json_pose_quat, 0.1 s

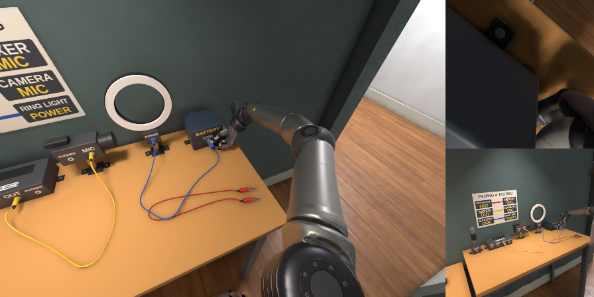R 550 -362 34, 45 86 -21, -18 -14 -97, 0, tips 3 34 102, 20 42 103, 5 51 107, -9 36 47. Base. Head -40 46. Camera 110 -53 549, 54 -45 -72, -64 -77 0
{"arm": {"position": [0.550, -0.362, 0.034], "rotation": [0.615, -0.747, 0.223, -0.121], "gripper": 0.000, "thumb": [0.003, 0.034, 0.102], "index": [0.020, 0.042, 0.103], "middle": [0.005, 0.051, 0.107], "ring": [-0.009, 0.036, 0.047]}, "base": [0.000, 0.000, 0.000], "head": [-0.699, 0.798]}

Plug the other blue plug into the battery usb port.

{"arm": {"position": [0.559, -0.365, 0.038], "rotation": [0.615, -0.747, 0.219, -0.125], "thumb": [0.016, 0.065, 0.085], "index": [0.017, 0.033, 0.099], "middle": [0.004, 0.029, 0.095]}}
